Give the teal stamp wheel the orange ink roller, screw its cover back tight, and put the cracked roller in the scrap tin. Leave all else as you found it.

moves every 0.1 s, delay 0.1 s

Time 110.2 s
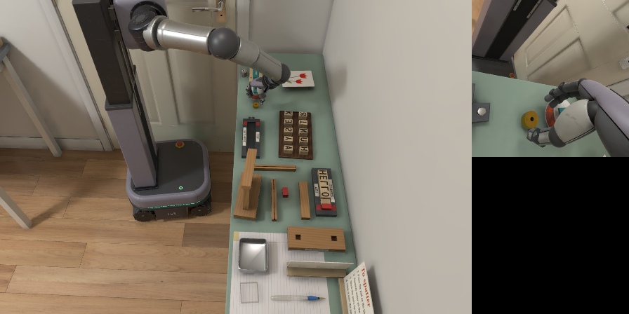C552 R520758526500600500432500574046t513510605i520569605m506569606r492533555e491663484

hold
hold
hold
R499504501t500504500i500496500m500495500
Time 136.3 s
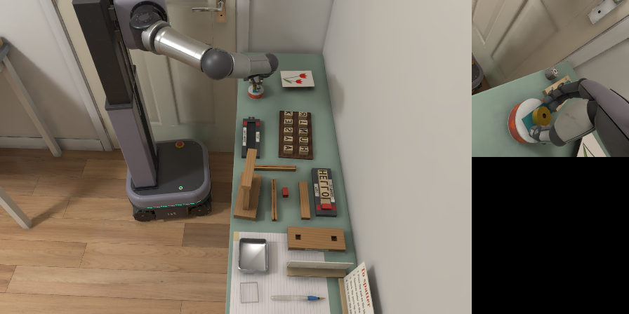C552 R520755544500600499468501595038t512514605i520564605m506564605r492534555e486675476

R499499501501430501500
R499499501500429500500
R499499500500429500500
R499499500500429500500
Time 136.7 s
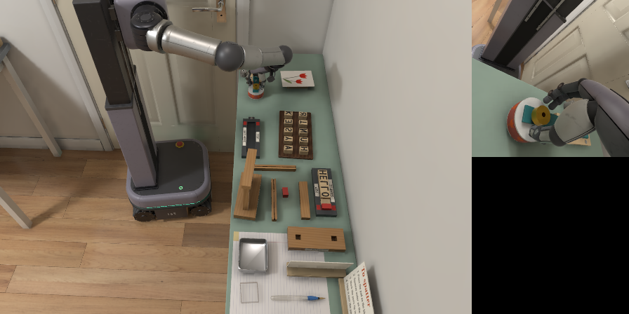C552 R520755544500600500406500533038t512514605i520564605m506564605r492534555e496679496

R499499500500429500500
R499499501500429500500
R499499501500429500500
R498499501499430500500
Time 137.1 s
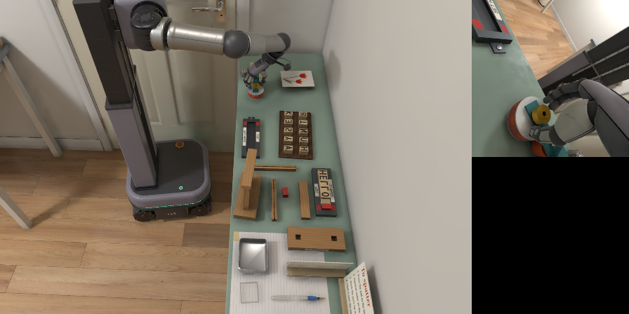C552 R520755544500600501408500462038t512514605i520564605m506564605r492534555e499678506

R498499501500430500500
R498499501500430500500
R498499501500429500500
R498499501500429500500
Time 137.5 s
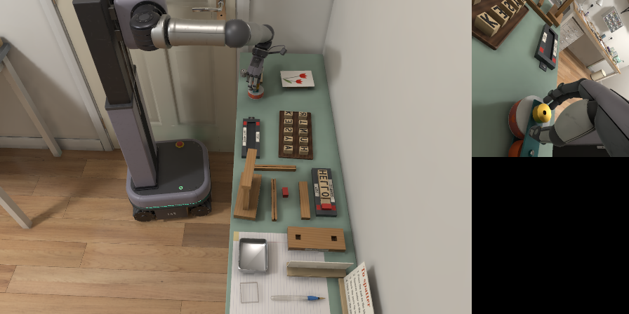C552 R520755544500600500476500403038t512514605i520564605m506564605r492534555e499670511

R498499501500430500500
R498499501500430500500
R498499500500430500500e493477476
R498499500500430500500
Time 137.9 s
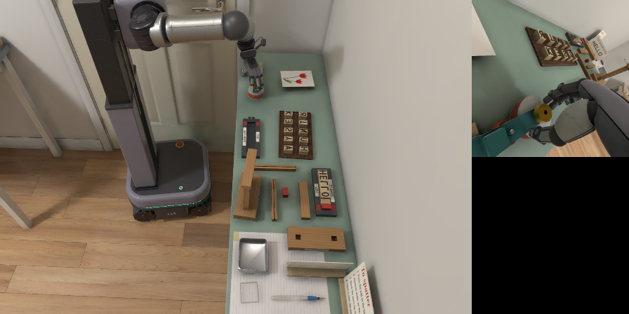C552 R519755544500600500555500417038t512514605i520564605m506564605r492534555e498662507

R498499500501430500500
R499499500501429500500
R499499499500430500500e482482460
R500499499500430500500
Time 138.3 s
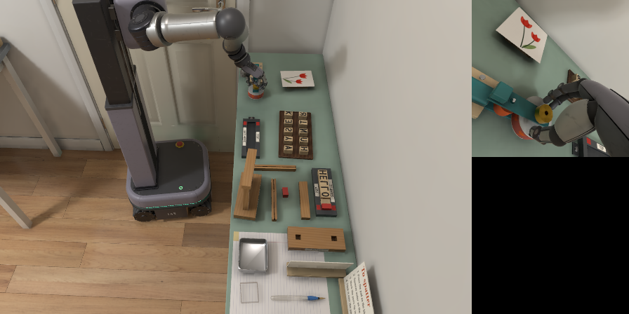C552 R519755544500600500597500474038t512514605i520564605m506564605r492534555e494656498

R500499499500432500500
R500499499501434500500
R500499499500435500500
R500500500500436500500
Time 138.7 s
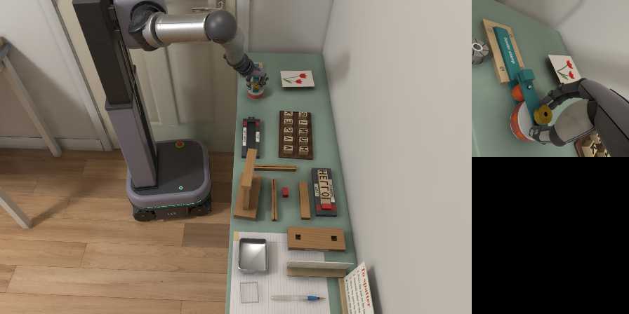C552 R520755543500600500585500552038t512514605i520564605m506564605r492534555e489652487

R500500501500434500500
R499500501500433501500e505518498
R499499501500431501500
R499498502500430501500
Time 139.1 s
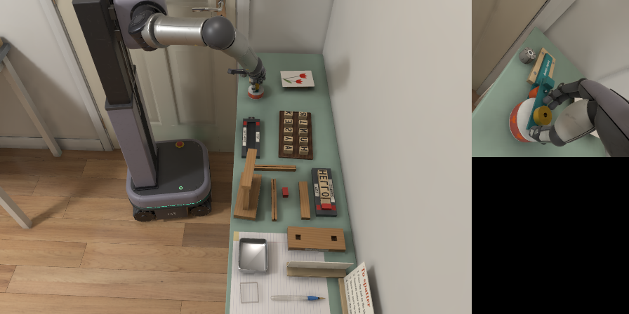C552 R520755543500600500525500597038t512514605i520564605m506564605r492534555e487655483

R499498503500430501500
R499499503500430501500
R498499502500430501500
R498499502500429501500
